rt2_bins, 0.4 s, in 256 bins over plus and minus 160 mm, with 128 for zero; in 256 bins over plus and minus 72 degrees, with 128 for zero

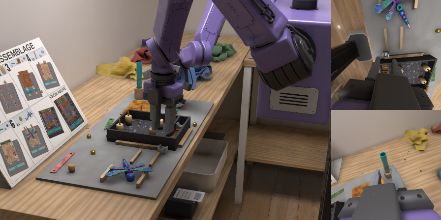R 540 -236 109, 86 -21 -46, -24 -97 0, 32. L 372 144 88, 0 0 -100, 96 -27 0, 33. Base. Camera 11 1278 597, 28 -89 -36, -95 -30 1

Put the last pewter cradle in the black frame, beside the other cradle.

0 128 128 128 128 128 128 168 132 127 128 120 138 82 207 128 128 128
